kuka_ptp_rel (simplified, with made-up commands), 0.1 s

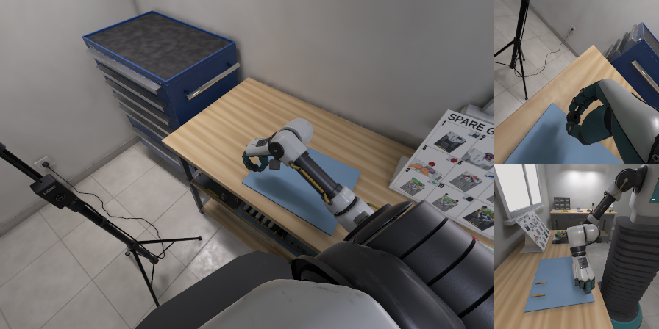R joints -2 34 115 47 -73 -18, 420 -300 881, 0 0 -100, 84 54 0, 18, tips 16 31 124, 24 62 125, 6 65 125, -10 40 60, -21 39 54. Torso joints 400. Base. Head -31 53. Camera 59 -43 1494, 51 -31 -80, -52 -85 0

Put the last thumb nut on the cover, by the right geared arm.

PTP_REL {A1 0.45, A2 1.58, A3 1.42, A4 1.06, A5 -0.73, A6 1.76}
GRIP(2.8)
